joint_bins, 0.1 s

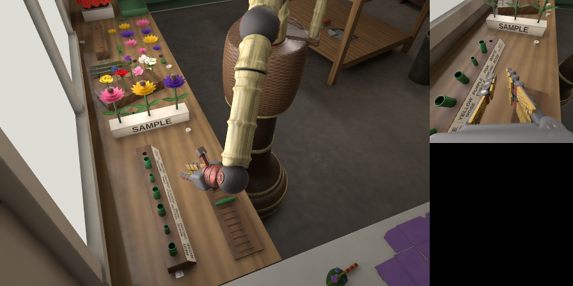R joints -4 62 32 40 -39 82 -36, 671 -125 954, -39 -65 -65, -86 52 0, 24. Torso joints 417. Base. Camera 1239 148 1772, -65 -20 -73, -30 95 0

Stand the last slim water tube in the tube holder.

131 131 124 123 145 132 139 47 128 128 128 128
